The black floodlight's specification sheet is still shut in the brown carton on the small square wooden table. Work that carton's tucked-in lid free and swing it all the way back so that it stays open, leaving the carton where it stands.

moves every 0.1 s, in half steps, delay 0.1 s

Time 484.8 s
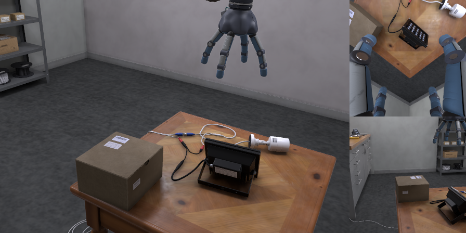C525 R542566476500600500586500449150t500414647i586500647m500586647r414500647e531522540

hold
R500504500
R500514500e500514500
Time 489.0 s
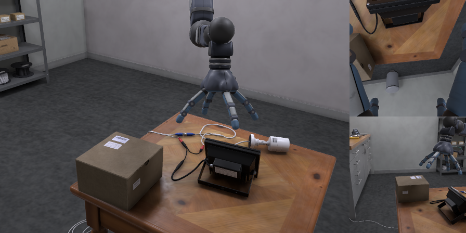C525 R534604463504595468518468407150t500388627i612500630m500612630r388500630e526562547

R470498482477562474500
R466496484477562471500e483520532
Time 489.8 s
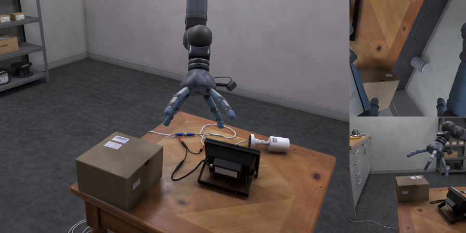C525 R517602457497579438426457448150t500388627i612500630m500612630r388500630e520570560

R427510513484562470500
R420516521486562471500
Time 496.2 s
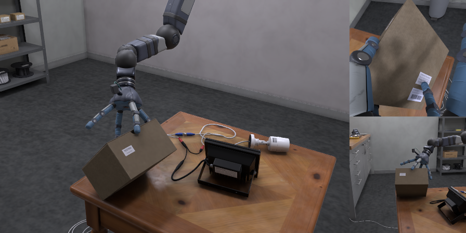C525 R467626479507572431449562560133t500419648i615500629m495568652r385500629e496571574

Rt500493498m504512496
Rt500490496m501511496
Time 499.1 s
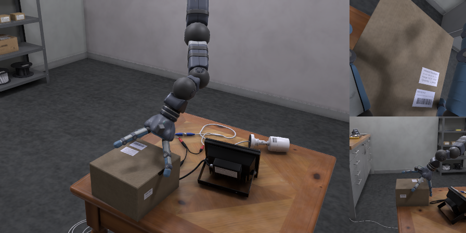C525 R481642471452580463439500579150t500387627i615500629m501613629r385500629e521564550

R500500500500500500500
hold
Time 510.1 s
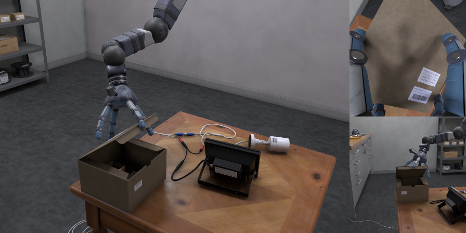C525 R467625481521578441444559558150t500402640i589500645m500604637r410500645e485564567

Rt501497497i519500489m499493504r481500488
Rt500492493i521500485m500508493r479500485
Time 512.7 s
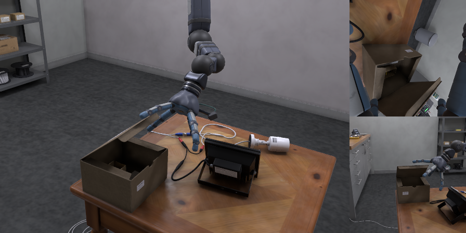C525 R501624472461572443433435464150t500388627i615500629m500614629r386500629e526574572

R506558485529488498500
R491548489522498490500
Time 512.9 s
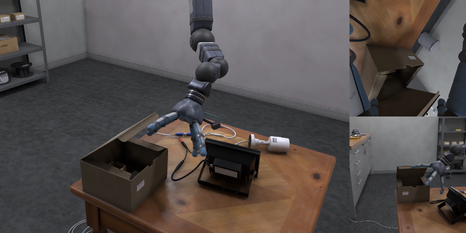C525 R503631471462576448439437452150t500388627i615500629m500614629r386500629e528572566

R491532489517502489500
R494522497510504490500
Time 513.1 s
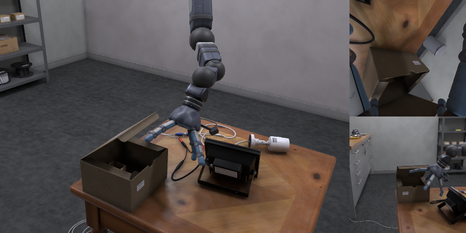C525 R502636469465581454437443447150t500388627i615500629m500614629r386500629e527570561

R496510497
R498506501503502496500
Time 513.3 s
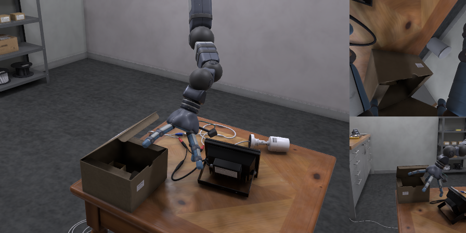C525 R502637469466584457435446446150t500388627i615500629m500614629r385501628e526568558

hold
R498504501499500498500
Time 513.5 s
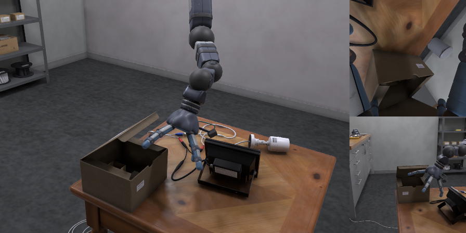C525 R502638469467585458434447446150t500388627i615500629m500614629r385501628e526568557

Rr501498501
hold
R497502499495504498500r501497501
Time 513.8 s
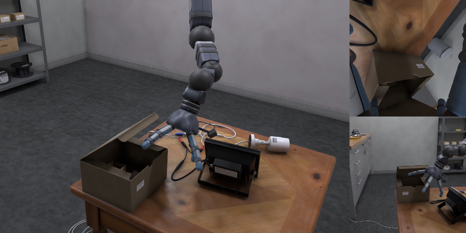C525 R502638469466585459435447446150t500388627i615500629m500614629r385501628e526568557

R493500495492510498500
R487496489486520499500r502497502
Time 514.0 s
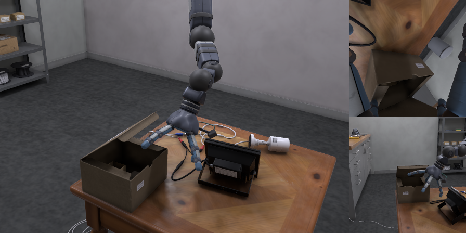C525 R501638469466584458434447447150t500388627i615500629m500614629r384501627e526567556

R477490483478530498500r503497502
R469484481474538494500
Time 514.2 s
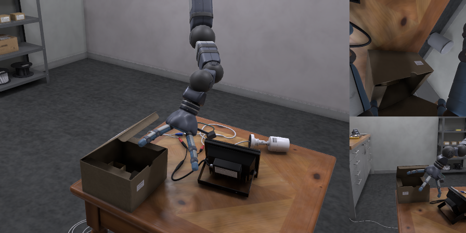C525 R499637467462582457430444456150t500388627i615500629m500614629r383501627e527567555

R462480480469544490500r505497504
R457478485468544483500r504496503
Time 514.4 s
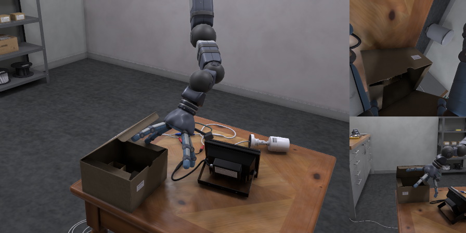C525 R496634465457579456424442471150t500388627i615500629m500614629r384501627e527565553

R455478493469542476500r504495503
R452478499470542471500r505494504
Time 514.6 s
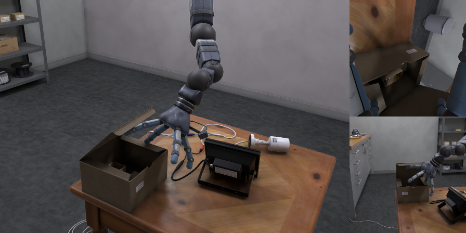C525 R491631463454577456417445489150t500388627i615500629m500614629r384502627e526564551

R449482503473542467500
R449488508474540466500r505493504
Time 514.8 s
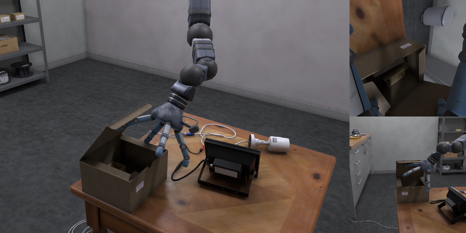C525 R486628463456578457412453506150t500388627i615500629m500614629r384503627e524564551

R449492510474540466500
R451496516475538468500r506492504
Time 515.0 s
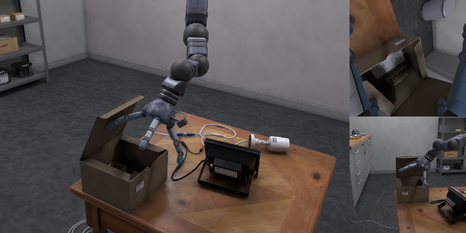C525 R482627463458580458409462518150t500388627i615500629m500614629r384502628e520565551

R454502516476536470500
R460506518480534472500
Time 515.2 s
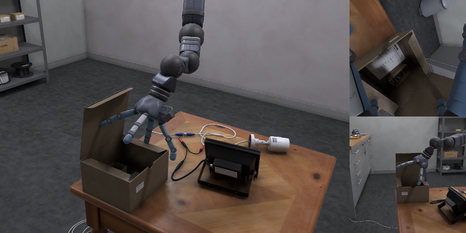C525 R476625465463583458409477535150t500388627i615500629m500614629r386500628e517565552

R464510518480532477500
R474510515482524485500m499501499
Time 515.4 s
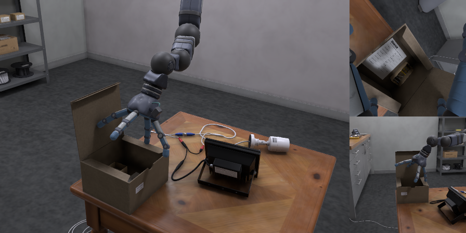C525 R471625466467585459412488547150t500388627i615500629m500614629r387497630e513565553

R484510513488514491500
R492510507490508499500r502498501
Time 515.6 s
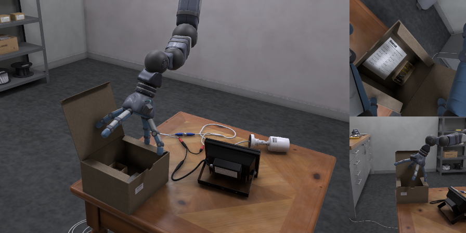C525 R469625468469586459415494553150t500388627i615500629m500614629r388496630e511566554

Rr501499501
hold
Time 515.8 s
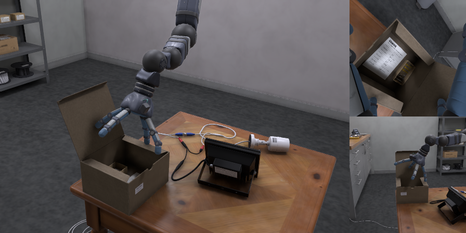C525 R468625468469586459416496555150t500388627i615500629m500614629r388496630e510566555

Rr501500501
Rr501500501
R501510506491502500500m501500500r501501501
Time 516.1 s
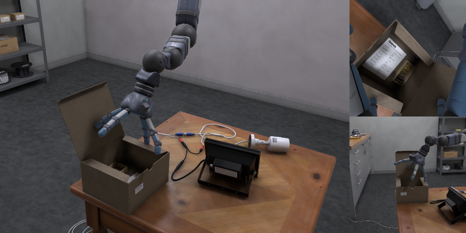C525 R468625468469586459417496555150t500388627i615500629m499614629r387496629e510566555

R498512508491504496500r501501501
R491514512488506491500r501502501
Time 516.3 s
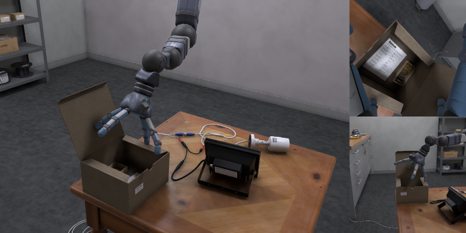C525 R468625468470586458417498555150t500388627i615500629m500614629r386497629e510566556

R486514512486506487500r501502501
R483516519484506484500r502502502
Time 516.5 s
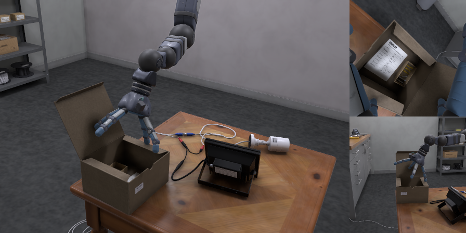C525 R467626468474586457418504557150t500388627i615500629m500614629r385498628e508567557

R479516521484506484500m499500500r502503502
R478516522486502487500
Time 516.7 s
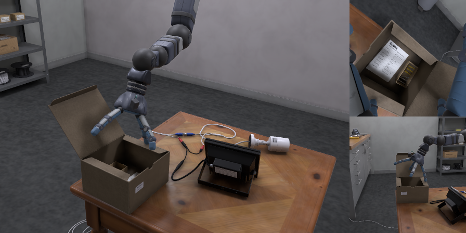C525 R465626470479586454420512559150t500388627i615500629m501614629r384498627e506568559

R481516520487500489500
R481516520488500491500r505504504
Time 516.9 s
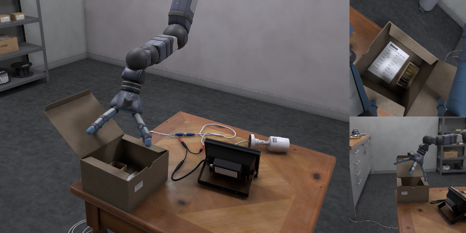C525 R463627471483586452422518560150t500388627i615500629m500614629r383498627e502568561

R484516520488500491500
R485516518488498491500r506505505
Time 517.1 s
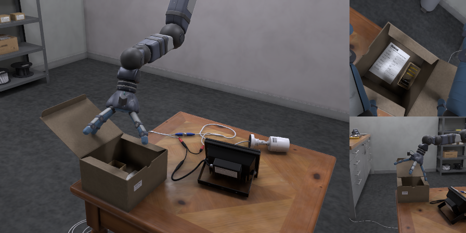C525 R461627472486586451423522560150t500388627i615500629m500614629r383498626e499568563

R484516516489498492500
R489514513490500494500r506506505
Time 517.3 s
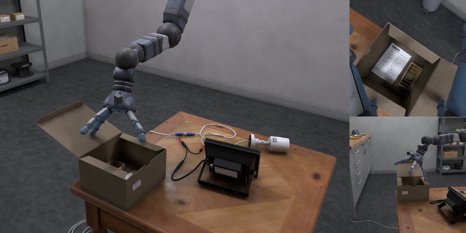C525 R459628474492585449425529560150t500388627i615500629m500614629r384498627e496567564

R494514510491500496500r507506505
Rr507506505
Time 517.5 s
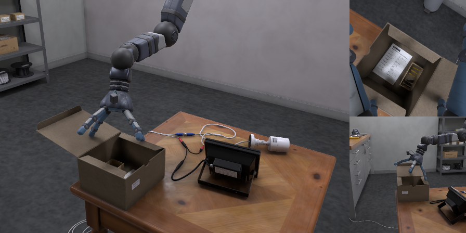C525 R458628475494585448426532560150t500388627i615500629m500615628r384499627e494567564

Rr507505505
hold
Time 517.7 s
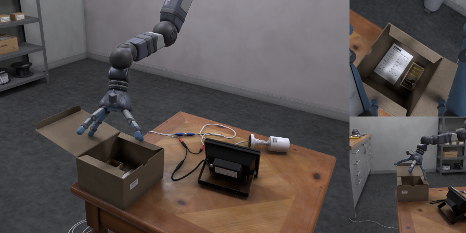C525 R458628475495585448427532560150t500388627i615500629m501615628r386500628e493566564

hold
R503504505491500505500r506506504
R503494505490500508500m498498501
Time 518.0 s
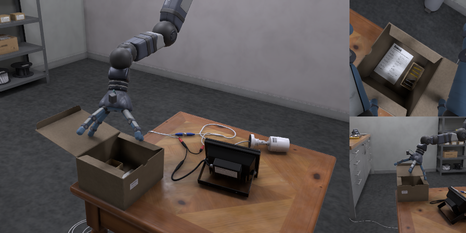C525 R458628475495585448427532560150t500388627i615500629m501615628r386500629e493566564

R503472505490500510500m499499501r505505503
R502450503491502512500r503503502
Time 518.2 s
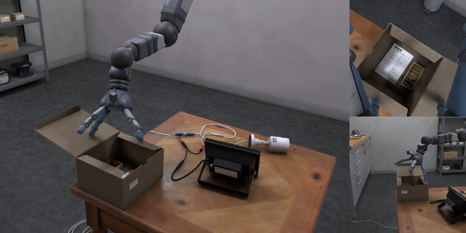C525 R458627476494585447427532560150t500388627i615500629m500614629r388502630e494567565

R505432504492504514500m500501499r497498499
R505422504492504514500r495496497
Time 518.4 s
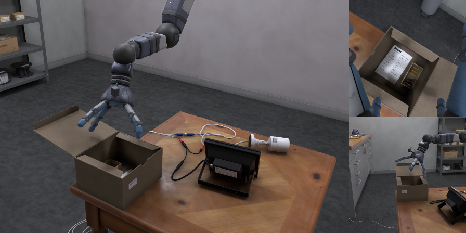C525 R458622476491583445426531559150t500388627i615500629m499614629r391505632e496569567

R505428504493502513500r496496497
R502438503494502510500r498497498
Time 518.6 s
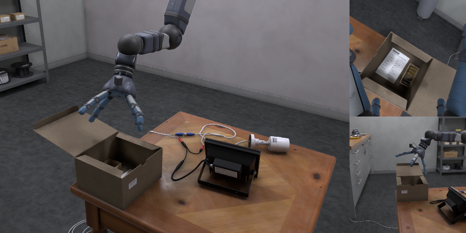C525 R459614477486581443425529560150t500388627i615500629m500613629r388503630e498570569

R503456501497502506500
R501474502
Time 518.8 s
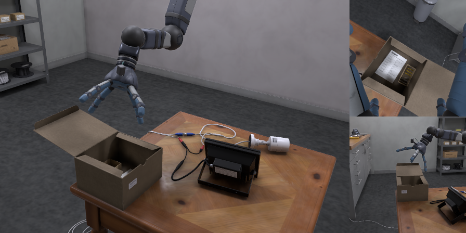C525 R459607477482579441424527560150t500388627i615500629m499613630r386501629e499571570

R500488500499500503500
hold
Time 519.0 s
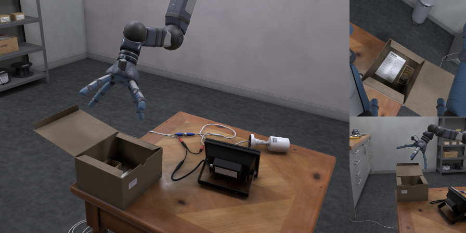C525 R459604477481578441425527560150t500388627i615500629m499613630r386500629e499571569

hold
hold
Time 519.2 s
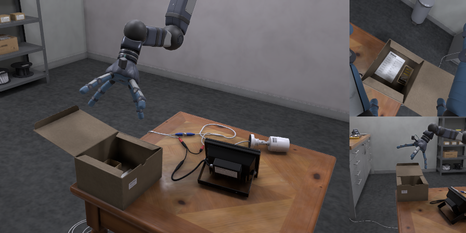C525 R459604477480578441424526560150t500388627i615500629m499613630r386500629e499571570

hold
hold
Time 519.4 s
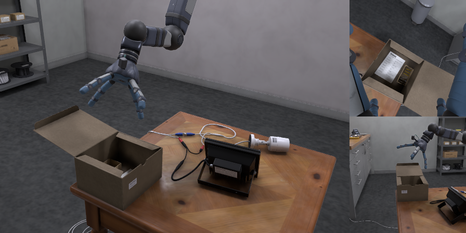C525 R459604477480578441424526560150t500388627i615500629m500613630r386500629e499571570

hold
hold
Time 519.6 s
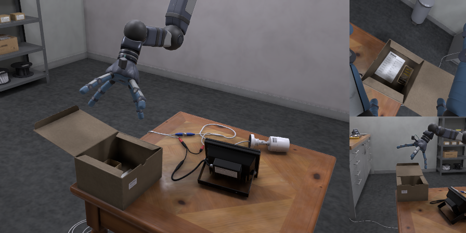C525 R459604477480578441424526560150t500388627i615500629m499613630r386500629e499571570

hold
hold
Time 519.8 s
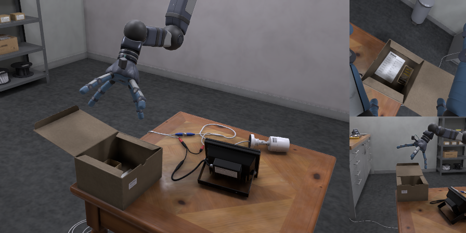C525 R459604477480578441424526560150t500388627i615500629m500613630r386500629e499571570

hold
